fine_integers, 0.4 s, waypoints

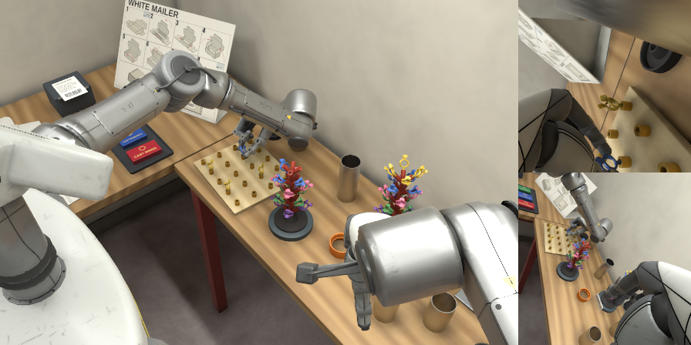R 388 -197 389, 0 0 -100, 71 70 0, 104, tips 9 -10 133, 25 112 135, 7 113 135, -11 113 131. L 654 416 45, -58 11 -81, -14 -99 -3, 8, tips 16 -33 134, 16 -67 136, 7 -47 80, -11 -44 71. Base. Camera 69 -405 960, 43 56 -71, 77 -64 -3
38773,-19686,38868,12161,28956,-31,10370,876,-1001,13306,2488,11228,13491,651,11270,13534,-1136,11310,13134,65418,41553,4535,-29159,1950,9438,797,1564,-3297,13433,1641,-6708,13610,701,-4719,8032,-1055,-4353,7102,0,0,0

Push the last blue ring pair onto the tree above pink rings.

38763,-19686,38871,12158,28950,-41,10370,877,-993,13308,2491,11221,13493,655,11266,13535,-1140,11305,13136,65434,41577,5342,-29162,1952,9439,0,1660,-4181,13247,1856,-5709,13390,701,-4720,7633,-1055,-4353,6802,1,1,1
